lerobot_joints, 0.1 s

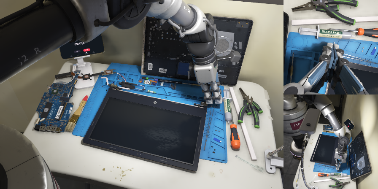R joints -11 76 57 -28 41 81, 689 45 49, 21 -27 -94, -77 -63 0, 0. Torso joints 94. Camera 177 -299 688, 38 56 -74, 82 -57 0
{"j1.pos": -10.6, "j2.pos": 76.3, "j3.pos": 56.8, "j4.pos": -27.7, "j5.pos": 40.7, "j6.pos": 81.4, "grip.pos": 0, "t1.pos": 94.0}

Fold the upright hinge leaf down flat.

{"j1.pos": -10.8, "j2.pos": 78.2, "j3.pos": 54.9, "j4.pos": -27.7, "j5.pos": 40.6, "j6.pos": 81.6, "grip.pos": 0, "t1.pos": 93.6}
